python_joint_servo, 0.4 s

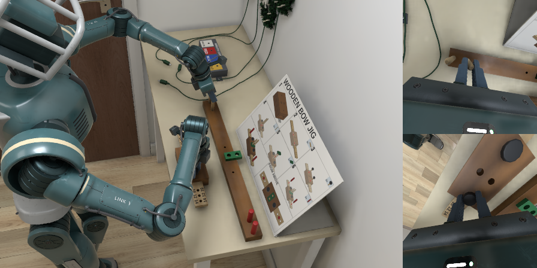R joints 57 20 -70 95 -121 99 -74, 437 -51 61, 0 0 -100, 63 77 0, 25. L joints 70 46 -80 92 -120 72 48, 566 239 93, 36 1 -93, -1 -100 -1, 11. Torso joints 502. Base. Camera 245 -873 1185, 16 65 -75, 98 -21 3
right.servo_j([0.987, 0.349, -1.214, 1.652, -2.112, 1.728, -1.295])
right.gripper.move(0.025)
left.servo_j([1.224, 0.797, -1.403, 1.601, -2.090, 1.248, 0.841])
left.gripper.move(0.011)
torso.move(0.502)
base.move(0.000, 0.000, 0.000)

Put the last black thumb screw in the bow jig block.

right.servo_j([0.913, 0.324, -1.122, 1.650, -2.189, 1.780, -0.454])
right.gripper.move(0.000)
left.servo_j([1.295, 0.811, -1.365, 1.634, -2.031, 1.338, 0.825])
left.gripper.move(0.000)
